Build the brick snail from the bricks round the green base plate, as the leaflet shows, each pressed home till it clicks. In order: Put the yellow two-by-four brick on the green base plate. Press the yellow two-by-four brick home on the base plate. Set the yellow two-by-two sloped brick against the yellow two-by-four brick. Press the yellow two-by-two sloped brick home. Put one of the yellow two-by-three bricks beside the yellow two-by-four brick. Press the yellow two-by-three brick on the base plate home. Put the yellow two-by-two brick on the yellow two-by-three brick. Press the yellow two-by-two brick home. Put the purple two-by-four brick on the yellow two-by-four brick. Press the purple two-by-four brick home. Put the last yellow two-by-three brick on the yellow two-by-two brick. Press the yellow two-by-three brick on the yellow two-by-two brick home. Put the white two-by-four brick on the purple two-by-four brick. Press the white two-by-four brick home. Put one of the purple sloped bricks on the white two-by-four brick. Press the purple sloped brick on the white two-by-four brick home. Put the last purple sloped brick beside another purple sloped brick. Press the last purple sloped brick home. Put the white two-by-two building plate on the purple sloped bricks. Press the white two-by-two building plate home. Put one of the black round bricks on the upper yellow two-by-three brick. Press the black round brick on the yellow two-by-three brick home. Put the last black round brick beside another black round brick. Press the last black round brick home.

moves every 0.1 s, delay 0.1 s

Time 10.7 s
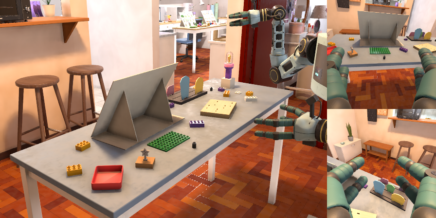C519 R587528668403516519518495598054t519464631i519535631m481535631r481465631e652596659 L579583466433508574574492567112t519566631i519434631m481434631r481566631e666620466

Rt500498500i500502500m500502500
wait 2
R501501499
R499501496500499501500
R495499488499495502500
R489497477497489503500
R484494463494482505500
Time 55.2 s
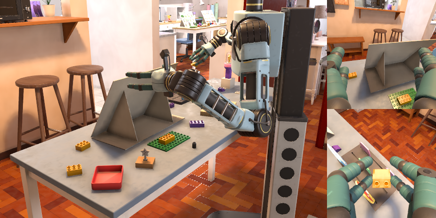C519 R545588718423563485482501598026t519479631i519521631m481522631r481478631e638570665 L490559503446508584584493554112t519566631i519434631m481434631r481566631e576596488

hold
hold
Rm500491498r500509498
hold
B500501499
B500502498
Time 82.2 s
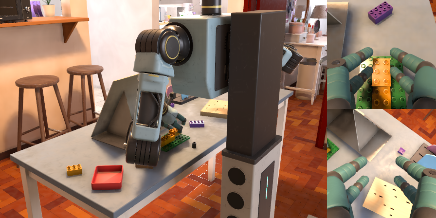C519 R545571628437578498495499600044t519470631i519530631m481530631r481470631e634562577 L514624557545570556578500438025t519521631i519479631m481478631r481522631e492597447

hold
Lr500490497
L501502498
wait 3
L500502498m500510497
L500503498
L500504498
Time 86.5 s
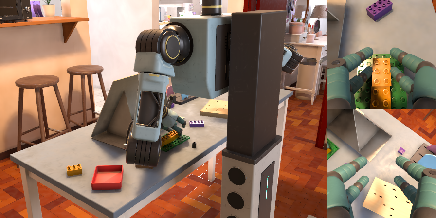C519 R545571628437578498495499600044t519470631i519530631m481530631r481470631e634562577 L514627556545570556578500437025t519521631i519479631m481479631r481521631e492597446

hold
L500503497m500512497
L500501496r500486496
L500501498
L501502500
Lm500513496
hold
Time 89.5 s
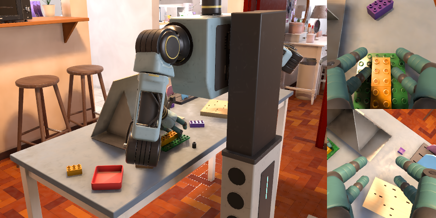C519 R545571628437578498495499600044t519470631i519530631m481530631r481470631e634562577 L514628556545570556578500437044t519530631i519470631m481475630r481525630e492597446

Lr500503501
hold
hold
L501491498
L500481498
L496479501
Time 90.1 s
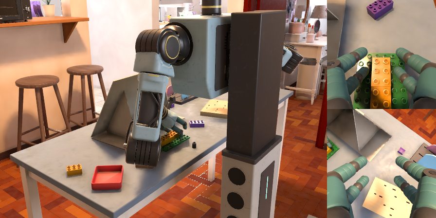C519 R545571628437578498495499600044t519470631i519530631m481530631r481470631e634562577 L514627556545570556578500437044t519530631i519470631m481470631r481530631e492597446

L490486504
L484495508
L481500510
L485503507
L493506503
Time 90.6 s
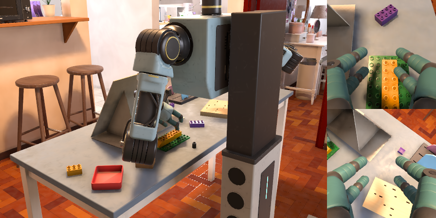C519 R545571628437578498495499600044t519470631i519530631m481530631r481470631e634562577 L509621559545570555578500437044t519530631i519470631m481470631r481530631e489597450

L498515499
L501521498
L501519498500500500500
hold
L500504498
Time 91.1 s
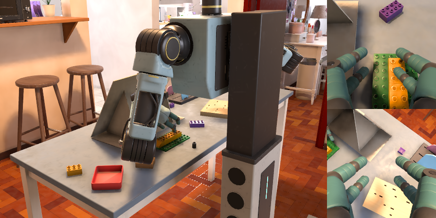C519 R546571628437578498495499600044t519470631i519530631m481530631r481470631e634562577 L507624560546569556578499437044t519530631i519470631m481470631r481529630e489597450

L501494497r500502502
L507484492
L513476487r500502501
L513481487r500501500
L509490492r500499500
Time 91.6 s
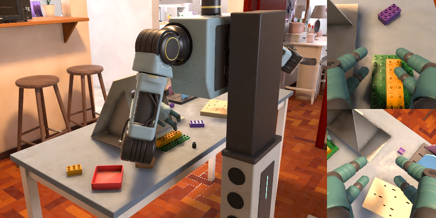C519 R545571629437578497495499600044t519470631i519530631m481530631r481470631e634562577 L508620559545570555578499437044t519530631i519470631m481470631r481531632e489597450

hold
hold
hold
hold
L502498497
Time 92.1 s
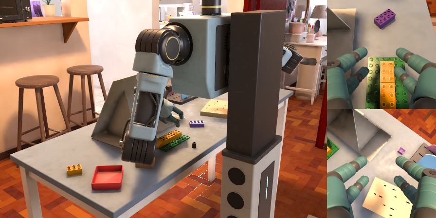C519 R545571629437578497495499600044t519470631i519530631m481530631r481470631e634562577 L510617558545570556578499437044t519530631i519470631m481470631r481530632e489597449

L499495495500499500500
L484497484501493499500
L467502471501486498500
R501499497 L454505461501481497500
L448506457501478496500e498484457
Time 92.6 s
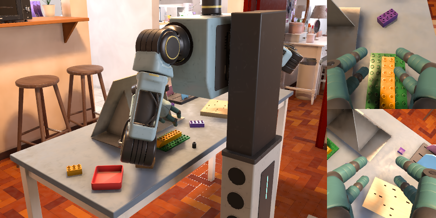C519 R545571629437578497495499600044t519470631i519530631m481530631r481470631e634562577 L506615554543569559582499442044t519530631i519470631m481470631r481530632e489596443

L446506457502477496500e500482460
L446506457502477497500e502480464
L445505458502477497500
L445504459502476498500
L444503459502476498500
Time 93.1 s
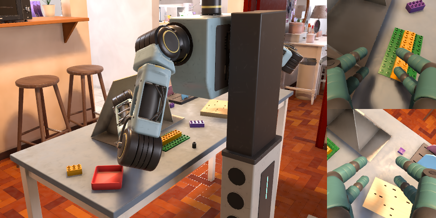C519 R545571628437578497495499600044t519470631i519530631m481530631r481470631e634562577 L483616538526565572595494470044t519530631i519470631m481470631r481530632e492585420

L443502460502475498500
L443501461502475498500
L443499462502475499500
L443498464502475499500e505506505
L443496465502475500500e502511509
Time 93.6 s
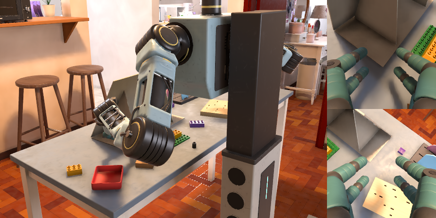C519 R545571628437578497495499600044t519470631i519530631m481530631r481470631e634562577 L459616522503562578600491504044t519530631i519470631m481470631r481530632e499575408

L443494466502475500500e498515513
L443493466501475501500
L444491467501475501500
L445489468500475501500
L447487468499475502500
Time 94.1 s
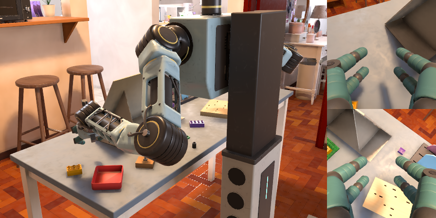C519 R545571628437578498495499600044t519470631i519530631m481530631r481470631e634562577 L434613509476561576592491537044t519530631i519470631m481470631r481530632e506576408

L449485468498475502500
L452482468497475502500
L457480467496476502500
L465479468494479502500
L474481470493482502500
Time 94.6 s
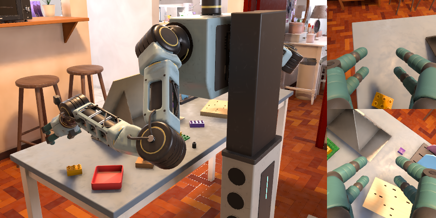C519 R545571628437578498495499600044t519470631i519530631m481530631r481470631e634562577 L412606497451562561575495566044t519530631i519470631m481470631r481530632e505581413

L485487478495487501500
hold
L499499494
hold
hold
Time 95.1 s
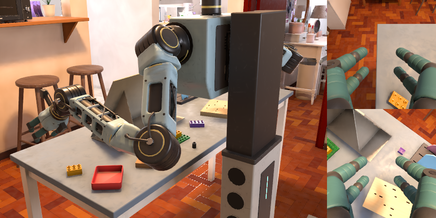C519 R545571628437578498495499600044t519470631i519530631m481530631r481470631e634562577 L405600489441565547563501578044t519530631i519470631m481470631r481530632e503583415

L502502498
B498497500
B494490500
B487479500
B479467500
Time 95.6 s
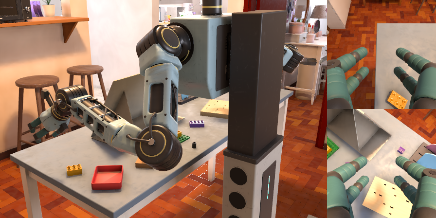C519 R547570629438578498495499600044t519470631i519530631m481530631r481470631e636562578 L407601489441566547562500578044t519530631i519470631m481470631r481530632e505583416

B473458500
B469451500
B467447500
B466446500
B467447500
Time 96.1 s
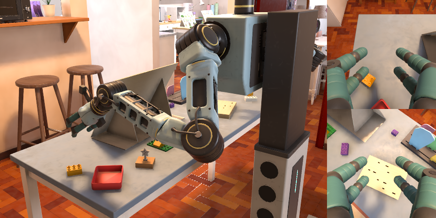C519 R576571639437578498495499600044t519470631i519530631m481530631r481470631e661562586 L435600499440565547562501578044t519530631i519470631m481470631r481530632e530583425

B469451500
B473457501
B478466500
B485476500
B492487500
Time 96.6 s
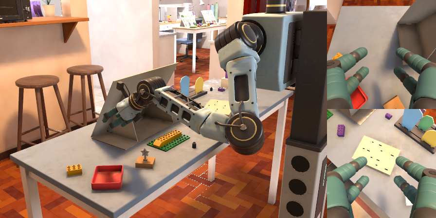C519 R602571648437578497495499600044t519470631i519530631m481530631r481470631e688562596 L461600508440565547562501578044t519530631i519470631m481470631r481530632e557583434

hold
hold
hold
hold
hold
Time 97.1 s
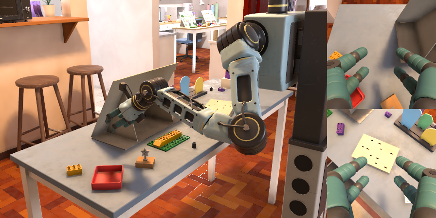C519 R602571648437578498495499600044t519470631i519530631m481530631r481470631e692562597 L462600508441565547562501578044t519530631i519470631m481470631r481530632e561583435

hold
hold
hold
hold
hold
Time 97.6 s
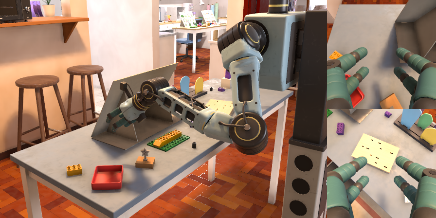C519 R603571648437578497495499600044t519470631i519530631m481530631r481470631e692562597 L462600508441565547562501578044t519530631i519470631m481470631r481530632e561583435

R504502500500501500500t500499500i500501500m500501500r500499500 L502500497500500500500
R509507514500507502500t500491500i500509500m500509500r500492500
R514514529500513504500
R519521541500518505500
R521525546501520505500
R522529547501521505500
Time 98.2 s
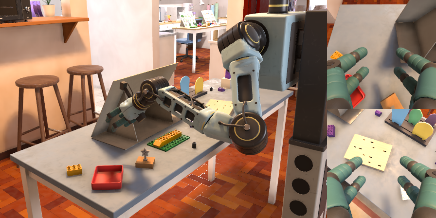C519 R606574656435576505506499600059t519462631i519537631m481537631r481463631e692564595 L462600508440566546562501578044t519530631i519470631m481470631r481530632e560583435

R521532547502521505500e495496518
R520535545502520505500e494497519
R520537544502520505500e493498520
R520538542502520505500
R519540541502519505500
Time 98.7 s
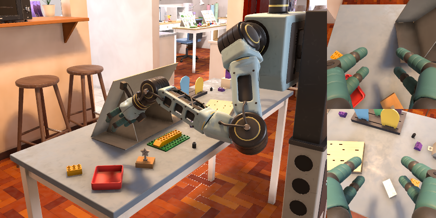C519 R614587677434571525535500594061t519461631i519538631m481538631r481462631e691566594 L462600508440566546562501578044t519530631i519470631m481470631r481530632e560583435

R518542540503519504500
R517543539503518504500
R517544538503518503500
R516544536503517503500
R515542532503515503500
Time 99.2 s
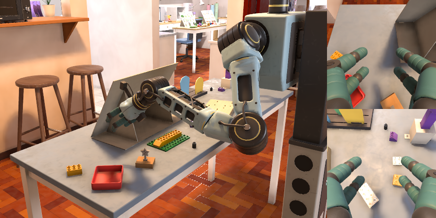C519 R621604695439566543558500581061t519461631i519539631m481538631r481462631e687570596 L462600508440566546562501578044t519530631i519470631m481470631r481530632e560583435

R512536526503513502500
R508524516502509501500
R504513506 L502502498
hold
hold
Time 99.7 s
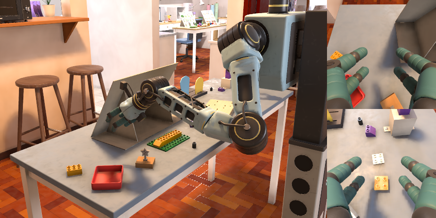C519 R625617706445563555570500571061t519461631i519539631m481538631r481462631e683574599 L462600508440566546562501578044t519530631i519470631m481470631r481530632e560583435

hold
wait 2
R499500496
R498500496
hold
hold
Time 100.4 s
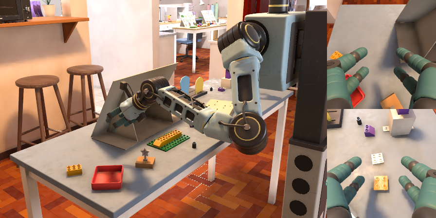C519 R625617706446563555571499570061t519461631i519539631m481538631r481462631e683574599 L462600508440566546562501578044t519530631i519470631m481470631r481530632e560583435

hold
R500516497t500503500i500496500m500496500r500503500
R499529498t500512500i500488500m500488500r500512500
R500534498i500488500m500488500
R499528498t500512500i500488500m500488500r500512500
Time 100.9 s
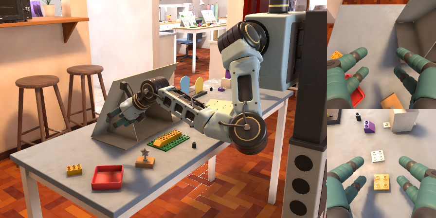C519 R625623706445563555571499571048t519468631i519532631m481532631r481468632e682575599 L462600508440566546562501578044t519530631i519470631m481470631r481530632e560583435

R500518497t500504499i500495499m500495500r500506499
R500510496t500514496i500480494m500481495r500520494
Rt500504499i500495499m500495499r500506498
Rt500513496i500482494m500481493r500520493
Rt500517493i500475488m500468485r500532485
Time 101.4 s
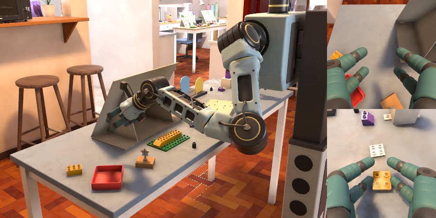C519 R625628706446563555571499571018t519482629i519516629m481522630r481479630e679577600 L462600508440566546562501578044t519530631i519470631m481470631r481530632e561583435

Rt500515493i500478489m500470486r500530486
Rt500489504i500514506m500499501r500499501
hold
Rt500489505
R500502498m500497501r500500501
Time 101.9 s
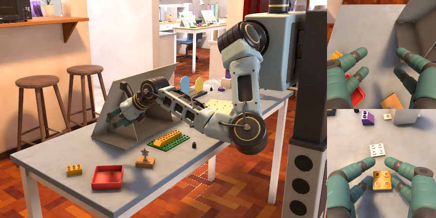C519 R625628706446563555571499571018t519481630i519515630m481523631r481478631e679577600 L462600508440566546562501578044t519530631i519470631m481470631r481530632e560583435

hold
Ri500502500r500502500
hold
R500500497m500497499
R500495497r500504499
R500488497e495493517
R500479497m500497498e499490517
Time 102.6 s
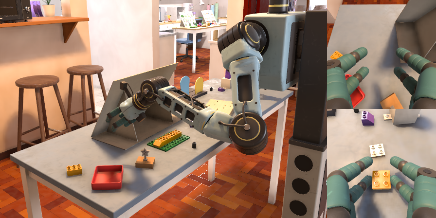C519 R625628706446563555571499571026t519479631i519521631m481522632r481477632e679577600 L462600508440566546562501578044t519530631i519470631m481470631r481530632e560583435

R497473493500498501500m500496498r500505499
R485475479500493501500
R473480464500487501500
R464485452499482501500
R460487447499480501500r500505498
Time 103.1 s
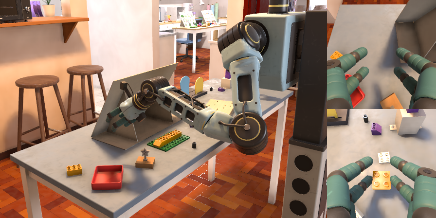C519 R621618701443563552567499575026t519479631i519521631m481522631r481477632e684574597 L462600508440566546562501578044t519530631i519470631m481470631r481530632e560583435

R458489446499480501500r500506498e498497508
R458490446499480501500m500495499e498496511
R458491445499480501500e496497514
R459492444499480501500e495498516
R459493444499480502500m500494499e493499519
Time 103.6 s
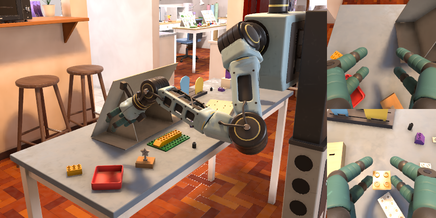C519 R604613680431564535544499590026t519479631i519521631m481522631r481478631e687572592 L462600508440566546562501578044t519530631i519470631m481470631r481530632e560583435

R459494444499480502500r500506498
R459494444499481502500
R460495444499481501500
R460496443499481501500m500493498
R460496443499481501500r500506499
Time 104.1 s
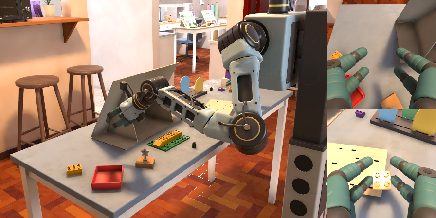C519 R587610657424563516519499598026t519479631i519521631m481522631r481478631e688571591 L462600508440566546562501578044t519530631i519470631m481470631r481530632e560583435

R461497443499481501500
R462498443499482501500m500493498
R463499443499482501500m500493498
R463500444499482501500m500492498r500507498
R463501444500483500500
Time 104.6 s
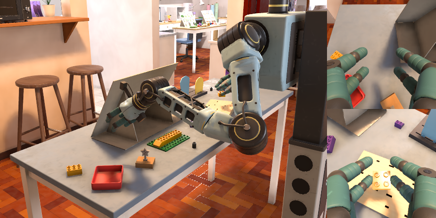C519 R569608634423563496494500600026t519479631i519521631m481522631r481478631e685572598 L462600508440566546562501578044t519530631i519470631m481470631r481530632e560583435

R463502445500483500500
R462503445500483500500r500508498
R462503445500483500500
R462504445500483500500m500492498
R462504445500483500500
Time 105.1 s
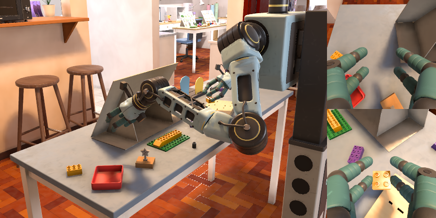C519 R552609611426563477470500596026t519479631i519521631m481522631r481478631e674577607 L462600508440566546562501578044t519530631i519470631m481470631r481530632e561583435

R462505445500483500500
R461506445500483500500r500509498
R461508445501483500500
R461509444501483500500m500491498
R462509444501484500500
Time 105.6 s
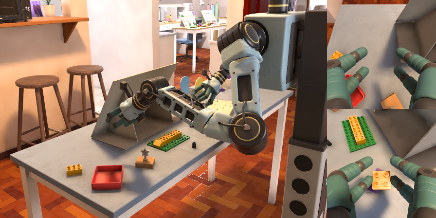C519 R536611589434564461449500586026t519479631i519521631m481522631r481478631e653588608 L462600508440566546562501578044t519530631i519470631m481470631r481530632e561583435

R462510444500484500500
R463510444500484500500r500509497
R464511445500484500500
R467511450501486501500
R473510458501488501500r500509497
